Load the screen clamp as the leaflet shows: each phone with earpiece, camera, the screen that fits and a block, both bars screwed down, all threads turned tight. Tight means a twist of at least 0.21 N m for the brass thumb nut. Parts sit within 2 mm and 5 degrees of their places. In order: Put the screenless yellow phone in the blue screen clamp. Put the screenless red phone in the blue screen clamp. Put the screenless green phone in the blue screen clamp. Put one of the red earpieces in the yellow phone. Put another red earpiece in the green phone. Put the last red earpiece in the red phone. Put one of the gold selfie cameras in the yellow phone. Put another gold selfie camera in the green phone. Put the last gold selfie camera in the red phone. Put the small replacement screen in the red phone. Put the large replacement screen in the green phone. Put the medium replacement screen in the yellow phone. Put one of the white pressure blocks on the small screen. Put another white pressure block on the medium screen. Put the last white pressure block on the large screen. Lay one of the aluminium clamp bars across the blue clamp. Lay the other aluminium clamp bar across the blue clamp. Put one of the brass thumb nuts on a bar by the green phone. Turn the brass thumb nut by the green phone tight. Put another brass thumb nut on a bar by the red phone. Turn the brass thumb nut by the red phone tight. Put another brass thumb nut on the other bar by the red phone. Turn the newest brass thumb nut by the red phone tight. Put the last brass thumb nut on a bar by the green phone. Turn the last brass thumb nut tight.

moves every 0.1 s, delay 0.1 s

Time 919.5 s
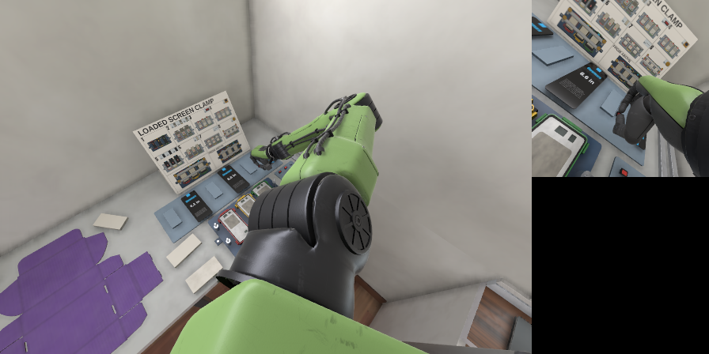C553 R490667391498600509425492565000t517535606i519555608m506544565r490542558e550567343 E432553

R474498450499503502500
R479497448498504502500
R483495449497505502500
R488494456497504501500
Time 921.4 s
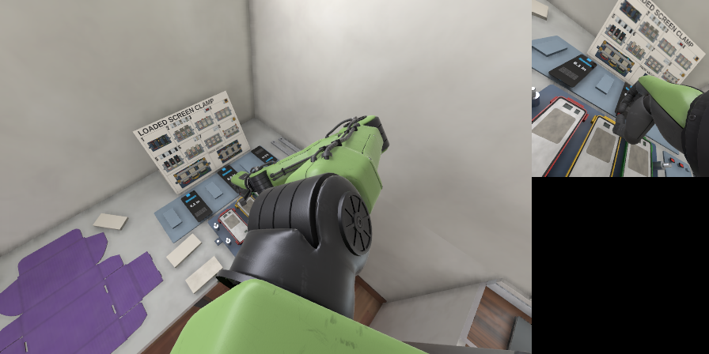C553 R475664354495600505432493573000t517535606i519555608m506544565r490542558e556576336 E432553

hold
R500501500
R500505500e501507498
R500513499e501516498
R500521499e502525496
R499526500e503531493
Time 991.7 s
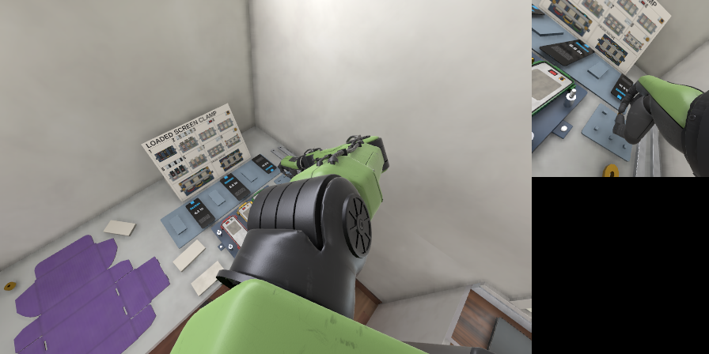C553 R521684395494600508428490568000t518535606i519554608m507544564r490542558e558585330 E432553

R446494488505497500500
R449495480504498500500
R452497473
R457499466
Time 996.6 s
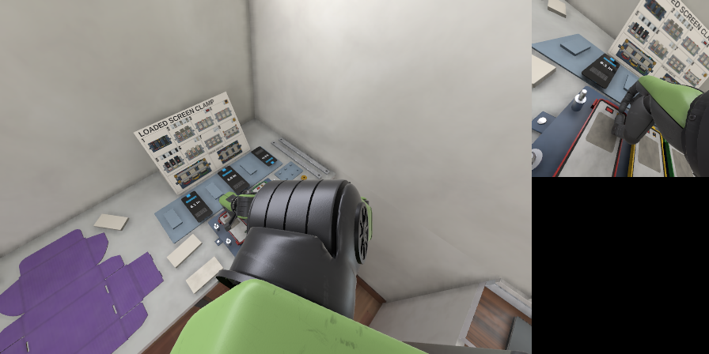C553 R463678341495600505433493574003t519532606i519557608m507545564r489543557e553612307 E432553

Rm500500506r501498506
Rm500500506r501499506
Rm500500505r500499504
hold
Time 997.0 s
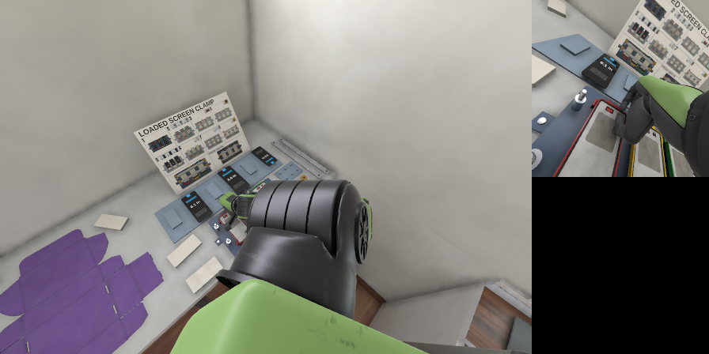C553 R463678341495600505433493574003t518534606i518560608m507544572r490540564e553612307 E432553

hold
R500498500r500500501
R500491500e500491500
R500483500e500483500
R500477500e500478500
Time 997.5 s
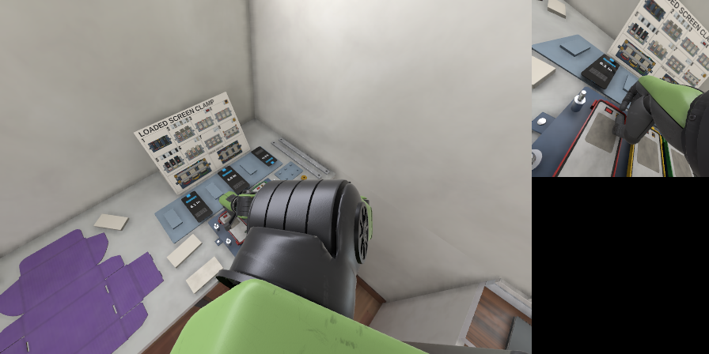C553 R463678341495600505433493574003t518534606i518560608m507544574r490540566e553612307 E432553

R500477500e500478500
R500481500e499480498
R500490500e498488497
hold
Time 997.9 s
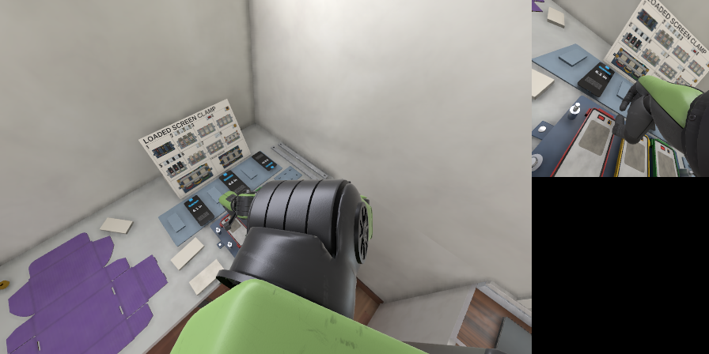C553 R463678341495600505433493574003t518534606i518560608m507544574r490540566e553612307 E432553

hold
hold
hold
hold
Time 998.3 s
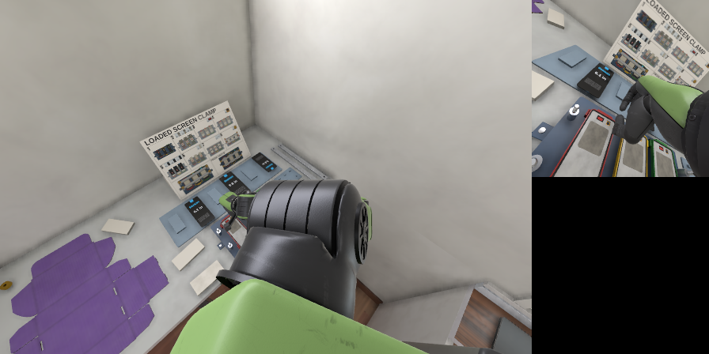C553 R463679341495600505433493574003t518534606i518560608m507544574r490540566e552612307 E432553

Rt500498502i499503503m499500502
Rt500490511i498514513m499499514
Rt499474518i501530518m498516537
Rt499465514i505538511m498548546
Rt499467505i506528502m499559533
Rt498481499i505513498m502540511
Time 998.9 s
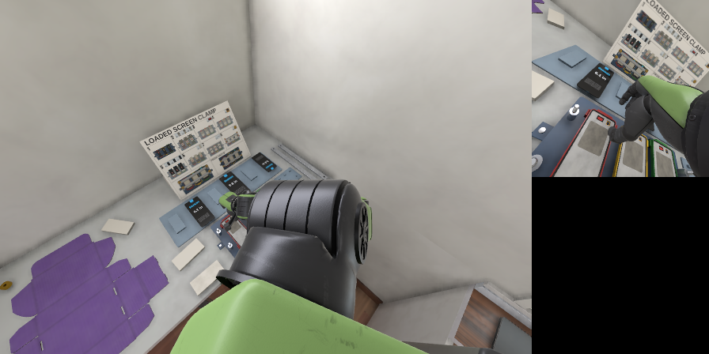C553 R463679341495600505433493574053t517508624i519592627m504561614r490540566e553612307 E432553

Rt498491498i502504499m502520500
hold
hold
Rt500499500
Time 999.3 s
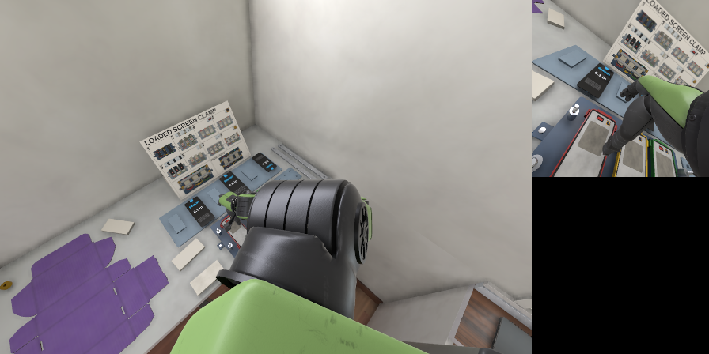C553 R463679341495600505433493574096t515489623i523605625m506605625r490540566e553612307 E432553

R500499507501502499500t500510501i500491501m500491500
R499499520502505499500t500512501i500488501m500487500
R498499535502510498500t500508501i500489500m500488500
R498499548503515497500t500505500i500497499m501495500
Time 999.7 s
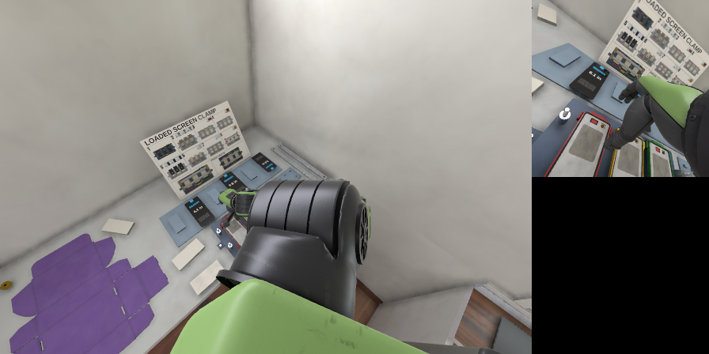C553 R463678347496600506436493576081t515498624i523594626m506595625r490540566e551612309 E432553

R499498556503517497500i500501500
R502497557503519498500t500508500i500499500m500498500r500500498
R505497556503519499500t500502500m500499500r501500500
R508498553502520499500t500505500i500495500m500496500r500500499
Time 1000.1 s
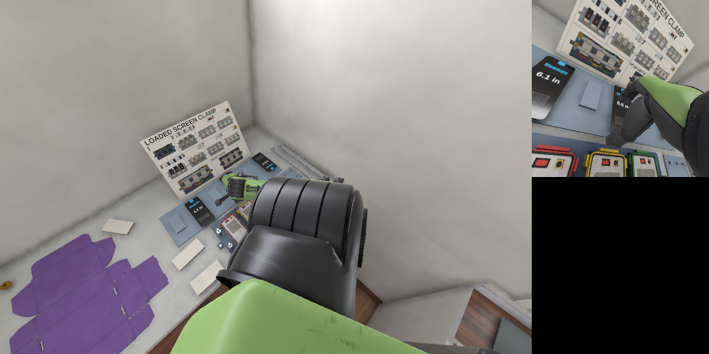C553 R463678368502599510457491590073t515504624i523592625m506591625r490540565e542612316 E432553

R511499550502520499500t500498500i501499500m500499500r500500501
R513499547501520499500
R514499543501520499500m500501500
R515500540500520500500i500501500m500501500
